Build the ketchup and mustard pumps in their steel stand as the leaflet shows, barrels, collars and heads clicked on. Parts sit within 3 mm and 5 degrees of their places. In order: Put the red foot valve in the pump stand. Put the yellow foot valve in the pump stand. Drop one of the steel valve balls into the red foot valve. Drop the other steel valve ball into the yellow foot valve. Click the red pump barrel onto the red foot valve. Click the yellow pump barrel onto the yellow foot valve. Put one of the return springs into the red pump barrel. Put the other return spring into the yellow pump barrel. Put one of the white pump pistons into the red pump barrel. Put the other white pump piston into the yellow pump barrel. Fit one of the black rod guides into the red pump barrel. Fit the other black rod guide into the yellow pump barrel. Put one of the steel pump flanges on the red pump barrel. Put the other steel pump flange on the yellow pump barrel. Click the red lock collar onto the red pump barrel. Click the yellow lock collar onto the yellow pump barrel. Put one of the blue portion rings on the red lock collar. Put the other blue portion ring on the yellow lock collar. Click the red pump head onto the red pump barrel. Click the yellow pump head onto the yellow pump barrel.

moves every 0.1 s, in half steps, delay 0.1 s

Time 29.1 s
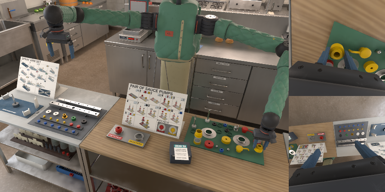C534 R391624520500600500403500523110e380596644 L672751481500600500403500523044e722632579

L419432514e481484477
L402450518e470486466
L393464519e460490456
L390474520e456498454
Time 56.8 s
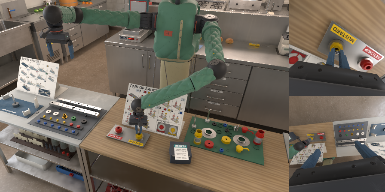C534 R390624520500600500403500523110e380596644 L491753512500600500400500506014e606647536

L503504503
hold
hold
L502496501
hold
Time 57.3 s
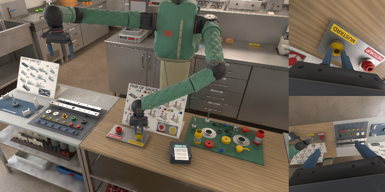C534 R390624520500600500403500523110e380596644 L491755512500600500400500506028e605648537

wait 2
L504478502
L506458500
L520434499e514470493
L539424501500502500528e528460490
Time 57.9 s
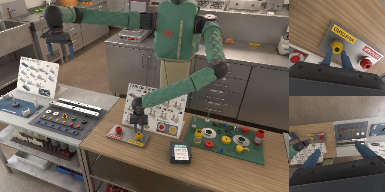C534 R390624520500600500403500523110e380596644 L492750512500600500400500506028e607646536

L567428495e556462490
L592446492500502500500e574474493
L610470490500502500500e590484497
L612484489500504500500e584492502
